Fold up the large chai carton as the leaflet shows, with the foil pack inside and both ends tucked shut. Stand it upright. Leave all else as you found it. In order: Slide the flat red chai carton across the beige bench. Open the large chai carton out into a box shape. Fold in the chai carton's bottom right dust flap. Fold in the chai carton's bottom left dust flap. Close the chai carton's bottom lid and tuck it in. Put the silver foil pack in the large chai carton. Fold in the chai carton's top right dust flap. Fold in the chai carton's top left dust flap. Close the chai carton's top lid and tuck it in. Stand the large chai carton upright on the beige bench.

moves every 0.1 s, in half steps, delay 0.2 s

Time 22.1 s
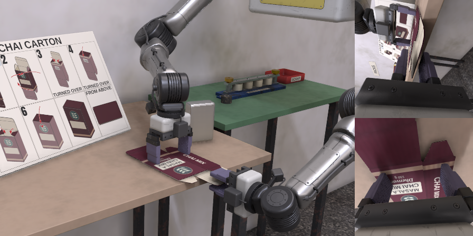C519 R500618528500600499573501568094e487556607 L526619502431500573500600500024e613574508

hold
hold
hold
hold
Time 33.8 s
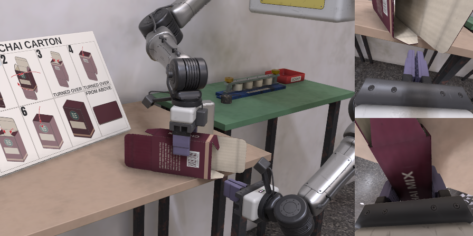C519 R509605509500600500527500596053e491546587 L534625502431500572572500569003e617573507

L490460503e532498488
L488454503e532498489
L486454504e526496489
L486460504e516496492
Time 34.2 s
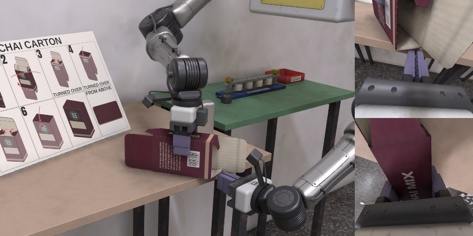C519 R509605508500600500527500596053e491546587 L531619503431501572572500569003e620573505

L479476506e495496497
L471492508e478500504
L477498508e480500503
L496500501500500500526
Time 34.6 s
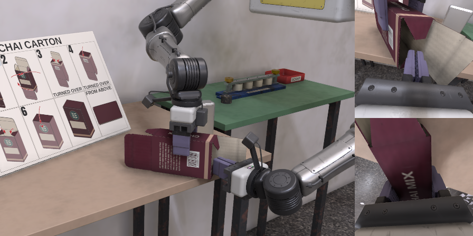C519 R509605508500600500527500596053e491546587 L527612504431501572572499569003e623572503

L534494487
L568486476500498500500
L592482474500488500500
L595484485502478499500
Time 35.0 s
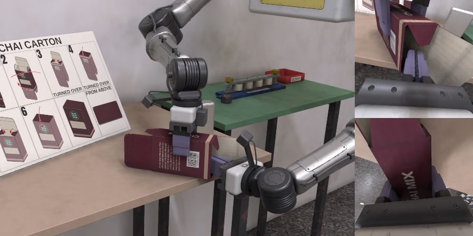C519 R509605508500600500527500596053e491546587 L527610503431501572572500569003e624572503

L580492529502472501500
L556496566501470502500e614506549
L529498556500480500500
L509498518
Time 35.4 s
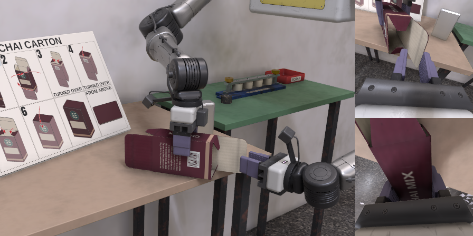C519 R510605508500600500527500596053e491546587 L546607502421501561561499579029e649572506

hold
hold
hold
hold
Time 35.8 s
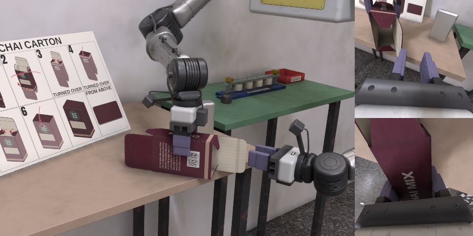C519 R509605508500600500527500596053e491546587 L550607509416501554554499584029e658572510

L501502502
L499502502
hold
hold
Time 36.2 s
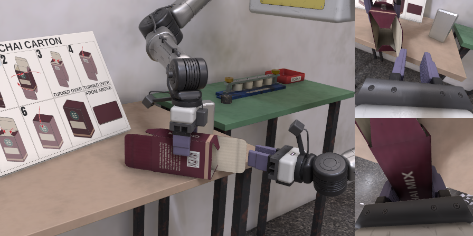C519 R509605508500600500527500596053e491546587 L550607509416501554554499584029e658572510

hold
L488500501500502500500
L475500500
L468498479
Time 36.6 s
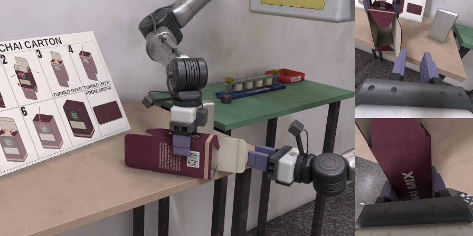C519 R509605508500600500527500596053e491546587 L550607510416501554554499584029e658572510

L463498460500498500500
L449496462498492501500
L436498477498488501500
R506500498500500500500 L438500491500484500500
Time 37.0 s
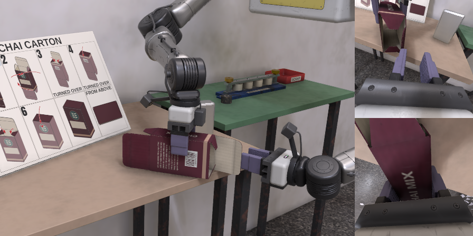C519 R508605509500600500527500596053e491546588 L544608505416501554554499584029e652573508

L451500494500480500500
L458500507500486500500
R503502497 L459500517
L466500505501512502500
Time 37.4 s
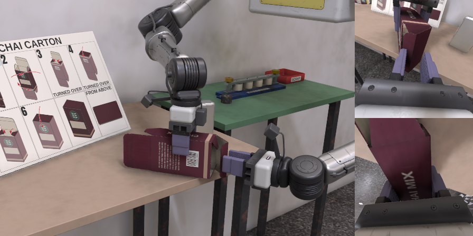C519 R509605509500600500526500597053e491546587 L532607501410501543543499590029e644576510

L478500481501528502500
L483498467500530500500
L484496469499522498500
L483498490500504500500
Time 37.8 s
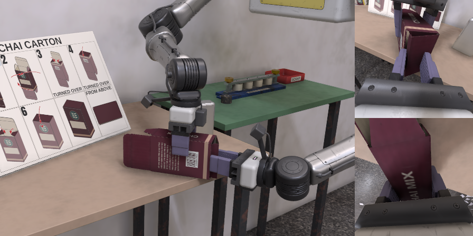C519 R509605509499600500527500596053e491546587 L526608501414500550550499586029e635576508

L489500505500488500500
L524502504
L558500493500500500500e556494492
L578500484500514500500e552482476
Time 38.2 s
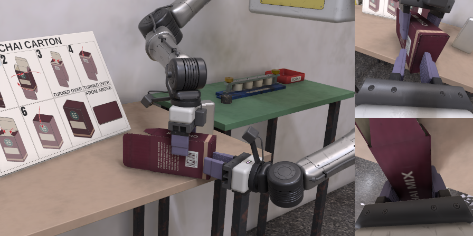C519 R508605508499600500527500596053e491546587 L523607498416501555555499584029e629574505

L576498484500524500500
L547498492500518500500
hold
hold
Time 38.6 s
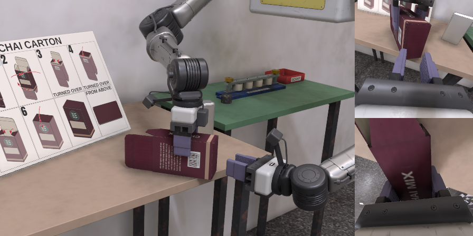C519 R510605508500600500526500596053e491546587 L538607496421501562562499579029e639571502

hold
L500500500
hold
L500500500
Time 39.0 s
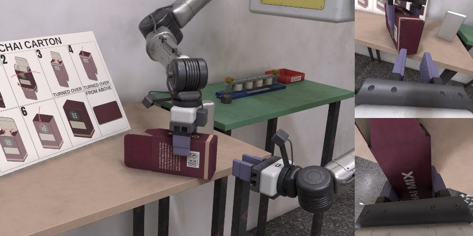C519 R509605508500600500526500596053e491546587 L540607496423501564564499577029e640571501

L499498498
hold
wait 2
R488466518500514500500e475486517 L498490517488510501540
R476432535500528500500 L495478534476522504540
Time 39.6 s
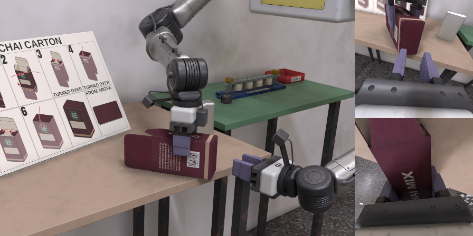C519 R509605508500600500526500596053e491546587 L540607495423501564564499577029e640571501

R462424545500534500500 L490472542472526505540
R460430552500534500500 L492472541472526505540
R460436560500534500500 L498474540472526505538
R457442563502532499500 L497474538472524505500
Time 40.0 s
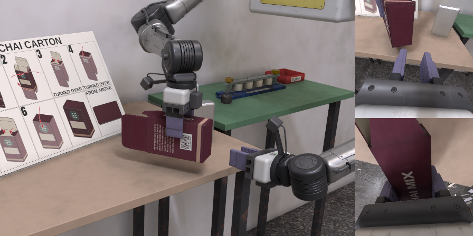C519 R505594514500600500542500591053e484543593 L538603501432509572573511567032e640568498

R453442566502532499500 L496474538470524506500
R455440564500534500500 L496474538470526506500
R458440561500534500500 L495474536472526503500
R458438561502532499500 L495474536472524503500
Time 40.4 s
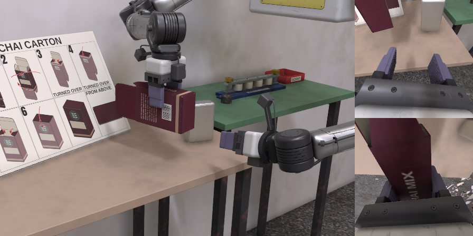C519 R495580528500600500563500577053e474540607 L538597510445524580583527549068e639564493

R458436561502532499500e463458557 L495474536472524505500
R460434560500532500500e459440558 L495474536472526505500
R457432559500532500500e460430562 L495474536472526505500
R461436556500532500500e470438558 L495474536472524505500
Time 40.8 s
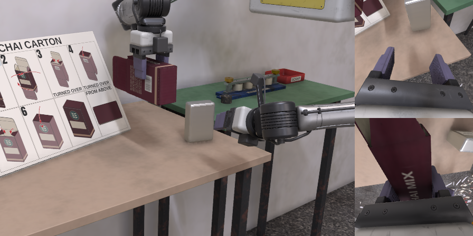C519 R486567541500600500581500559053e466534620 L537592518460540582589538525070e635560488

R468448545502534499500 L495476536472524505500
R479464532501538498500e488468532 L495478536472526503500
R489480515499558498500e490472519 L495480534472526503500
R493494506500580500500e498490507 L493482537472524505500
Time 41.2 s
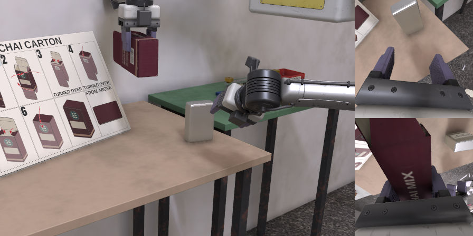C519 R477553553500600500593500537053e460522631 L535586526474556578590544499070e629556484

R498500501500502500500 L498504494506494498500
R501500502500502500500
hold
hold
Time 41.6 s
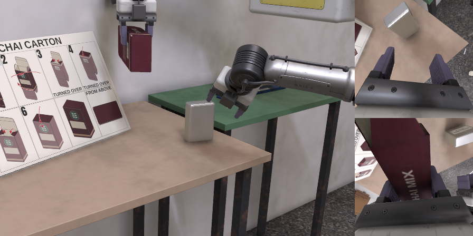C519 R476551555500600500597500525052e459519633 L534584531481565573589544484070e624554483

hold
R493532467500514500500 L496498518488510503500
R489564433500530500500 L493494535476522504500
R487578419500536500500 L492492539472526505500
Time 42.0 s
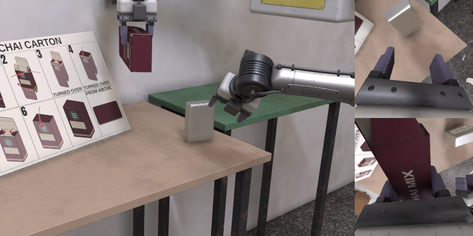C519 R476551555500600500597500524052e459519634 L535584529479563575589543488070e625554483

R486576423500536500500 L493494537472524505500
R489564441501536502500 L494494541472524505500
R491546459499540502500 L492494541472524505500
R494524477498562501500 L492494539472524505500
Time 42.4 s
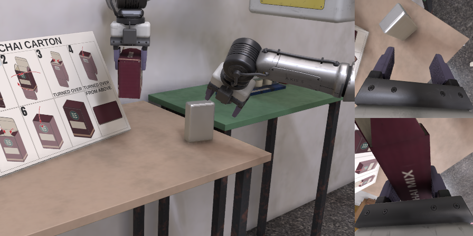C519 R474566539501600500600499500053e463527620 L533583537489576564584542465070e616552483

R498508492500588500500 L492496539472524503500
R500502500500598500500e506514498 L492496539472524503500
R500500500500600500500 L490496540472524505500
R500498500501600502500 L490498540472524505500
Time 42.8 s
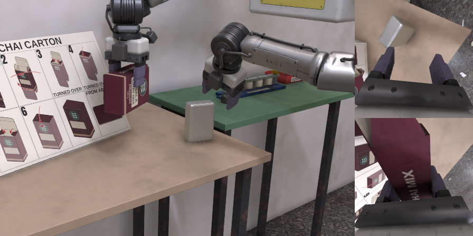C519 R473572534501600500589500455053e467532615 L531582546497588548574534442070e604550484

R502500499500592500500 L491500537472524505500
R502500499500558500500 L492500539472524505500
L492500539474524505500
L490500540472524503500
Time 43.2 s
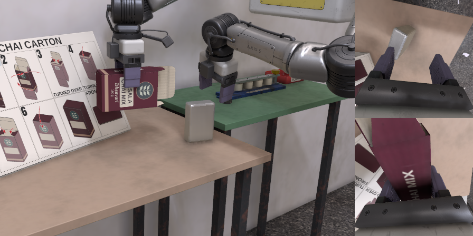C519 R473572534500600500535500406053e469536615 L529582554500596528560522423070e591547488

L489500536472524503500
L492498531478520504500
L495500522486514502500
R500500500 L497500511492506502500
